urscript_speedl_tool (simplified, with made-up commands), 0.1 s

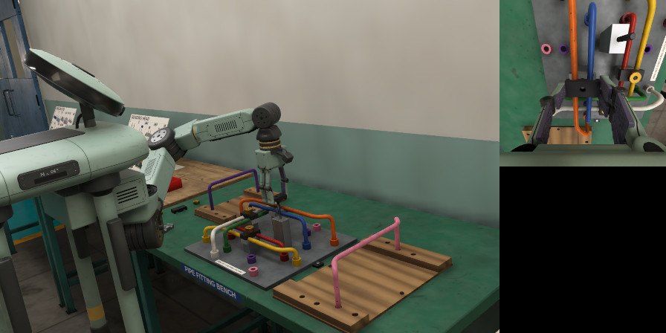R 14 508 1469, 0 100 0, -78 0 -63, 55. Base. Camera 652, -4 27 96, 99 13 0

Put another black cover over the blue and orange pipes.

speedl(in_tool([-0.001, 0.003, 0.021, 0.00, 0.00, 0.00]), a=5)
rq_move(158)
set_base([0.000, 0.000, 0.00])
